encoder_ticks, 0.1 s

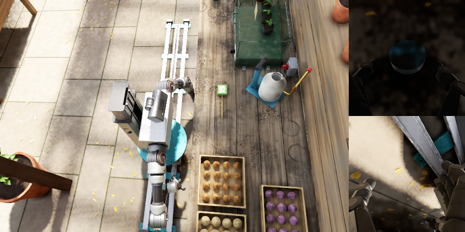R joints 31 79 -122 127 -10 -32 -41, 159 -329 146, 6 27 -96, -81 57 11, 115, tips 0 -67 145, 23 66 147, 0 66 147, -23 66 147. L joints 20 40 -90 54 -54 -51 -121, 509 444 22, 84 29 -47, 28 -96 -9, 89, tips 0 54 145, 23 -103 129, 0 -53 147, -23 -101 130. Torso joints 186. Base. Camera 395 -626 2253, -14 39 -91, 99 8 -11
2404,2949,660,3496,1937,1687,1582,115,0,-67,145,23,66,147,0,66,147,-23,66,147,2272,2502,1023,2658,1428,1469,673,89,0,54,145,23,-103,129,0,-53,147,-23,-101,130,186,0,0,2048

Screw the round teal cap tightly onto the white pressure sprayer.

2404,2949,660,3496,1936,1687,1582,116,0,-67,145,23,65,147,0,66,147,-23,66,147,2288,2484,1020,2611,1420,1498,694,86,0,52,145,23,-102,129,0,-51,147,-23,-103,129,186,0,0,2048
